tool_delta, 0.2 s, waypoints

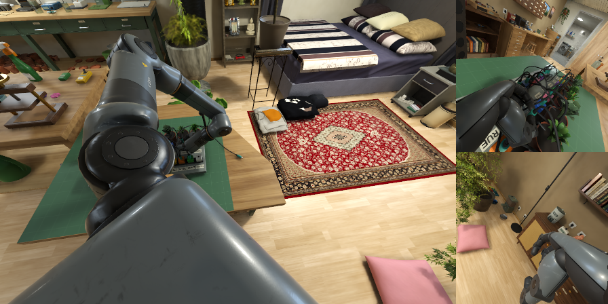R 480 329 -54, -1 100 -1, 58 0 -82, 28, tips 17 16 108, 27 77 109, 6 44 75, -13 40 67. L -217 551 459, -70 51 50, 47 -20 86, 0, tips 16 -36 107, 25 -57 110, 6 -45 63, -14 -43 57. Base. Head 43 54. Camera 626, 0 81 58, 100 0 0

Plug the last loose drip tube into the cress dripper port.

R501499500500500500501t500500500i500500500m500500500r500500500 L494500500500501501501t502491496i499510494m500500500r500500500 B500500500
